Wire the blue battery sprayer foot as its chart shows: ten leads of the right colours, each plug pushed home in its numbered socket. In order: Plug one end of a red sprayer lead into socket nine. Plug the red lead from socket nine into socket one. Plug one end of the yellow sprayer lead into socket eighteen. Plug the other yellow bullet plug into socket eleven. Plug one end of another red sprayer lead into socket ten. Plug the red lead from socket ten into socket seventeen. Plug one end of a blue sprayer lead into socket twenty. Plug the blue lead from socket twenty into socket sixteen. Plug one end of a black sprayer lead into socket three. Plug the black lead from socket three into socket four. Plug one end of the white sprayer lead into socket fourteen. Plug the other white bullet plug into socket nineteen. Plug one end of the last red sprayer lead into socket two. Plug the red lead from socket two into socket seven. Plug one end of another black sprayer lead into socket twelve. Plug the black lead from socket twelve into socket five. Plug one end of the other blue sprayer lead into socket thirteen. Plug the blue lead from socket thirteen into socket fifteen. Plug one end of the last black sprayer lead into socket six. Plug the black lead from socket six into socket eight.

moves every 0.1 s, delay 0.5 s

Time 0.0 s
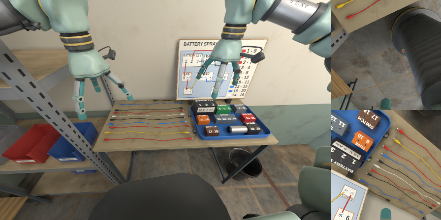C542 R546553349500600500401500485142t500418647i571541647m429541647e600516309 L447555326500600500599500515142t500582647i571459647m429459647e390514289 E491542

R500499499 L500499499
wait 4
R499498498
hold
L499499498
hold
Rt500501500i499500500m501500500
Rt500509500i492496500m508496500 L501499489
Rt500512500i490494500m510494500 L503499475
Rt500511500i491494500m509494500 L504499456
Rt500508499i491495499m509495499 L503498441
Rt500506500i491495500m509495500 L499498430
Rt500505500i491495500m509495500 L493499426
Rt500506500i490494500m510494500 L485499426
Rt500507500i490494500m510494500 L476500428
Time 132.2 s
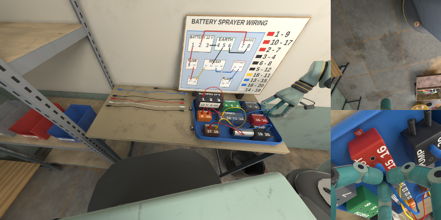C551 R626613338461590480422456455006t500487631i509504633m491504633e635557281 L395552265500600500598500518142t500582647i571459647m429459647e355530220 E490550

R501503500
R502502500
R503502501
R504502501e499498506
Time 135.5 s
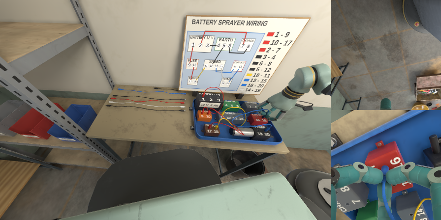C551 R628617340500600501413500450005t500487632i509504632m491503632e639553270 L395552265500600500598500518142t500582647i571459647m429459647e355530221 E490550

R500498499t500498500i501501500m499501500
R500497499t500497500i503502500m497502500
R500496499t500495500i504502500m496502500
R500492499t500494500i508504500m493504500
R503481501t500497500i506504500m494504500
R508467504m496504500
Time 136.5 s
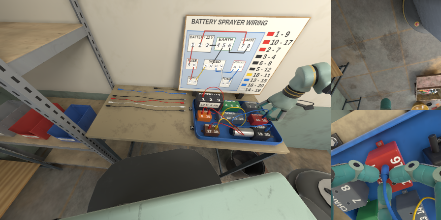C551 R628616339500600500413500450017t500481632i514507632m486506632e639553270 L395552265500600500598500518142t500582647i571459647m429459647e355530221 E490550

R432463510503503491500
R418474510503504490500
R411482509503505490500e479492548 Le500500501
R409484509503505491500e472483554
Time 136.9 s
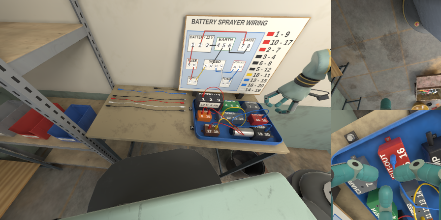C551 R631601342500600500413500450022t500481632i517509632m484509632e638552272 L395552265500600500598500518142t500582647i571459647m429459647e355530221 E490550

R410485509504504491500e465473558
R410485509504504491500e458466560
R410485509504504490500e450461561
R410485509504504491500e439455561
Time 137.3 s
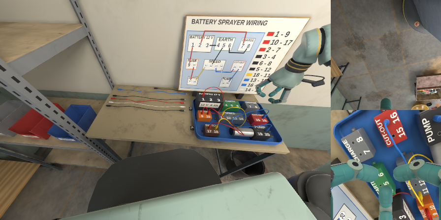C551 R612590346509600503412509453022t500481632i517509632m484509632e635552281 L395552265500600500598500518142t500582647i571459647m429459647e355530221 E490550

R410486510504504491500e430456559
R411489509504504491500e422459555
R411498509504504491500
R413508509504504491500e411483547
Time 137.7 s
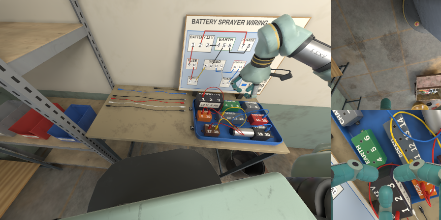C551 R584586349519598506412520458022t500481632i517509632m484509632e626545297 L395552264500600500598500518142t500582647i571459647m429459647e355530220 E490550

R417524509505504491500e410498542
R422539508505504491500
R428551507505504491500
R435559506505503492500e417531524
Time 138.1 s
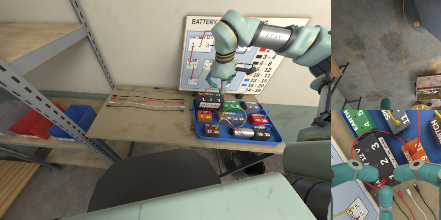C551 R556582352530595509413531463022t500481632i517509632m484509632e606532316 L395552264500600500598500518142t500582647i571459647m429459647e355530220 E490550

R451564505505503493500e431536517
R468565502505503493500
R485558500
R495547499
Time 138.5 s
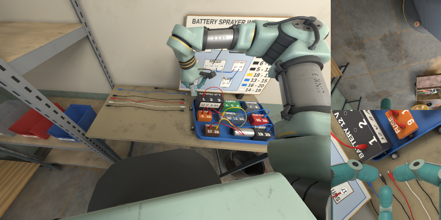C551 R534587355540591512415541468022t500481632i517509632m484509632e578528330 L395552264500600500598500518142t500582647i571459647m429459647e355530220 E490550

R500530499
R501515499501500500500
hold
hold
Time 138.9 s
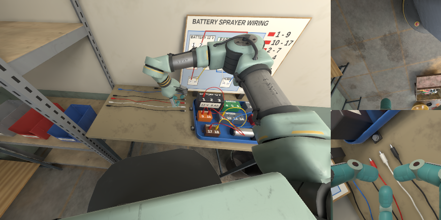C551 R515609357550586514418552474022t500481632i517509632m484509632e555538337 L395552264500600500598500518142t500582647i571459647m429459647e356530220 E490550

hold
hold
hold
hold
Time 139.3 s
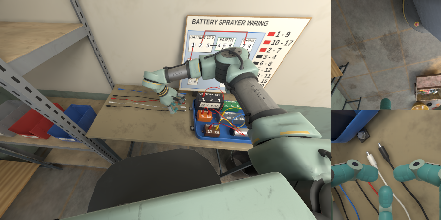C551 R514619357551585515419553475022t500481632i517509632m484509632e551547338 L395552264500600500598500517142t500582647i571459647m429459647e355530220 E490550

R503499500
hold
hold
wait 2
R510508501500499500500
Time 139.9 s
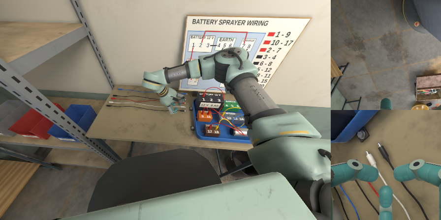C551 R514619357551585516419553475022t500481632i517509632m484509632e551547338 L395552264500600500598500518142t500582647i571459647m429459647e356530220 E490550

R519518504
R524525505500498500500
R523525505
R516521503
R510517502
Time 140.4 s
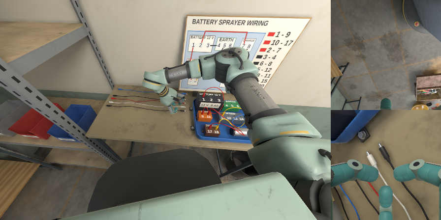C551 R515619357551585516419553475022t500481632i517509632m484509632e551547338 L395552264500600500598500518142t500582647i571459647m429459647e356530220 E490550

R505514501e499508500
R503512500e498504500
R502508499e498501500
R502505499
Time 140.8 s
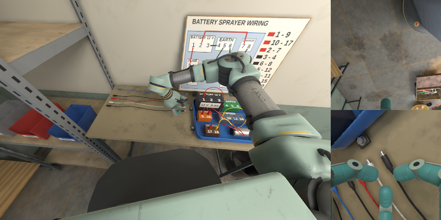C551 R520626359551585516419553474022t500481632i517509632m484509632e556551338 L395552264500600500598500518142t500582647i571459647m429459647e356530220 E490550

hold
Rt500504500i497499500m503499500
Rt500505500i496498500m504498500
hold
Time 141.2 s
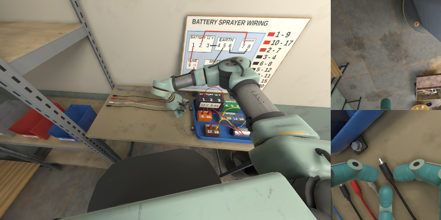C551 R523631360551585517420553474022t500481632i517509632m484509632e557555338 L395552264500600500598500518142t500582647i571459647m429459647e355531220 E490550

Rt500504500i496498500m504498500
Rt500504500i496498500m504498500
Ri496498500m504498500
Rt500499500i496498500m504498500
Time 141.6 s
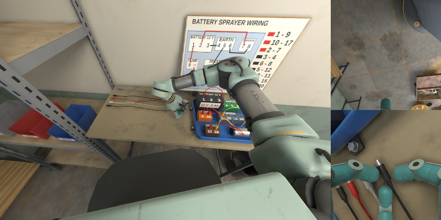C551 R523632360550585517419553474019t500483632i516508632m484508632e557554338 L395552264500600500598500518142t500582647i571459647m429459647e356530220 E490550

Rt500499500i499500499m501500499
Rt500502499i496498497m503499497
Rt500504498i495498496m505498496
Rm505498497
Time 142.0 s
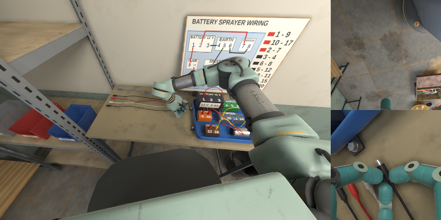C551 R523632360550585517419553474010t500488632i511506632m489506632e557554338 L395552264500600500598500518142t500582647i571459647m429459647e356530220 E490550

hold
hold
R501494499t500503499i493497495m506497496
R501489499m507497496
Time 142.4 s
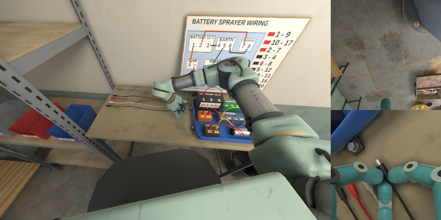C551 R523632360551585517420553474009t500487632i511506633m489505632e557554338 L395552264500600500598500518142t500582647i571459647m429459647e356530220 E490550

R501481499
R501476500
R501472499
R501472499
R501479499i493497496
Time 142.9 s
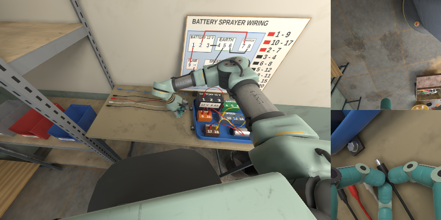C551 R523632360551585517420553474007t500490630i511506633m489505632e557554338 L395552264500600500598500518142t500582647i571459647m429459647e356530220 E490550

hold
Rt500501500
Rt500502500i495498497
Rm506498497
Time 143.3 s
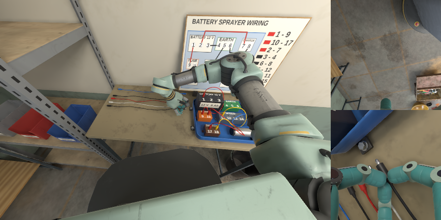C551 R523626360551585517420553474005t500491630i511505632m490504632e557550337 L395552264500600500598500518142t500582647i571459647m429459647e356530220 E490550

hold
Ri494497496
R502489499500500504500t500502499m506498496
R502474499499501510500
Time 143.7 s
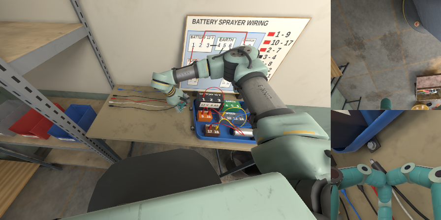C551 R523621360550585517419553474002t500492630i508504631m491503631e558546337 L395552264500600500598500518142t500582647i571459647m429459647e356530220 E490550

R504454499497502517500i494497496
R506438497496502524500
R518433489495502529500
R534436477494503533500
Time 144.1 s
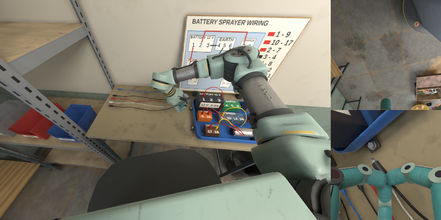C551 R523621360551585517420553474001t500492630i508504632m492503632e558546337 L395552264500600500598500518142t500582647i571459647m429459647e356530220 E490550

R553448469494503534500m506498496
R568460467493503534500
R578469478493503534500
R582474495492503534500
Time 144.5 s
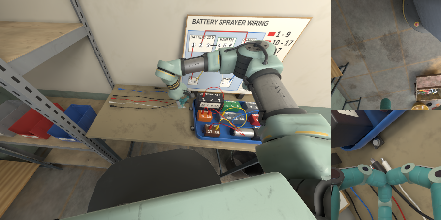C551 R523611360538591514412541474001t500493630i508504632m492503632e568541335 L395552264500600500598500518142t500582647i571459647m429459647e356530220 E490550

R580480517491504534500
R575487536491503534500
R562504544492503531500
R547523542494502525500
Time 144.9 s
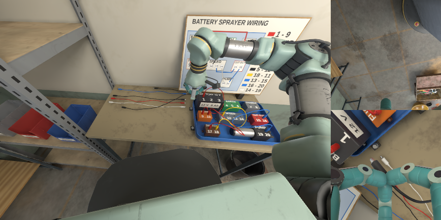C551 R534593352504600507403506475001t500493630i508504632m492503632e598540323 L395552264500600500598500518142t500582647i571459647m429459647e355530220 E490550

R529536530497502517500
R516540517
R506530506
R502518501
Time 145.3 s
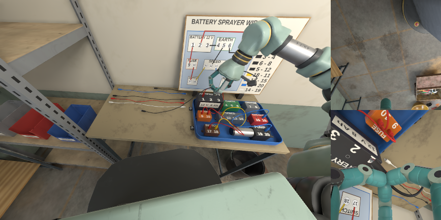C551 R558586354468595498407468480001t500493630i508504632m492503632e621547304 L395552264500600500598500518142t500582647i571459647m429459647e355530221 E490550

hold
hold
hold
hold
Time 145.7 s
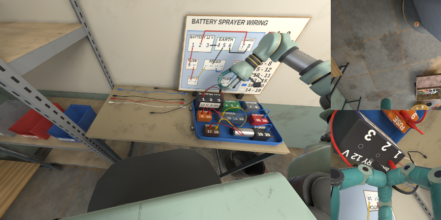C551 R569595365446584494417446484001t500493630i508504632m492503632e623553302 L395552264500600500598500518142t500582647i571459647m429459647e355530220 E490550

hold
hold
R499498498
R498498498
